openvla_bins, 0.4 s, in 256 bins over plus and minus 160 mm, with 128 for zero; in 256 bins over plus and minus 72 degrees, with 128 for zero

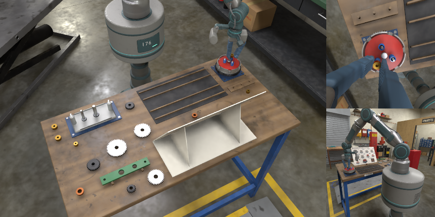R 348 -276 1524, 1 64 76, -100 -4 5, 18. Base. Camera 1084, -1 -64 -77

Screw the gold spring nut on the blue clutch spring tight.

131 124 131 129 187 198 0 128 128 128
